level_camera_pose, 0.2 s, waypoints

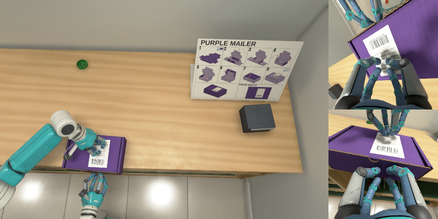R -269 986 59, 2 39 92, 80 55 -25, 22, tips 0 -18 123, 18 0 123, 0 18 123, -18 0 123. L -263 927 168, 30 93 -21, -93 24 -28, 18, tips 0 16 123, 16 0 123, 0 -16 123, -21 0 126. Base. Camera 1845, 1 94 34, 100 -1 0
R433747265502539592580555475022t500500500i500500500m500500500r500500500 L434732292530593479407524472018t500500500i500500500m500500500r500500500 B500500500

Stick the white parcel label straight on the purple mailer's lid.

Ri501500500 L434730290530593481407525472019r504500498
